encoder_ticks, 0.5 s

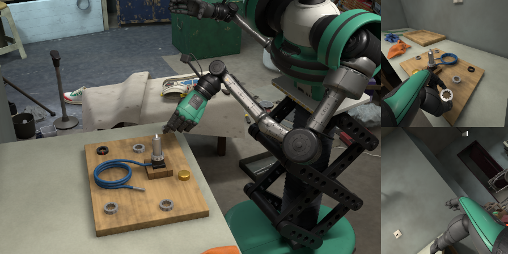R joints -25 -2 78 138 122 -56 13, 267 -433 1093, 77 63 0, 59 -72 35, 96, tips 15 -12 123, 21 106 124, 4 106 125, -13 107 122, -28 104 102. L joints 43 13 -60 113 -11 -103 119, 503 -25 879, 46 -38 -81, -63 -78 0, 18, tips 15 -23 124, 15 -69 125, 7 -44 69, -10 -40 62, -21 -39 56. Torso joints 223. Base. Camera 920 1068 1583, -35 -78 -52, -91 41 0
1760,2030,2934,3614,3442,1416,2193,96,15,-12,123,21,106,124,4,106,125,-13,107,122,-28,104,102,2542,2198,1363,3333,1926,879,3399,18,15,-23,124,15,-69,125,7,-44,69,-10,-40,62,-21,-39,56,223,0,0,2048

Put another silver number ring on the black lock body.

1760,2029,2934,3615,3441,1416,2193,96,15,-12,123,21,106,124,4,106,125,-13,107,122,-28,104,102,2595,2335,1511,3435,2205,1013,3162,3,15,-29,123,16,-62,124,7,-44,65,-10,-41,59,-21,-41,53,223,0,0,2048
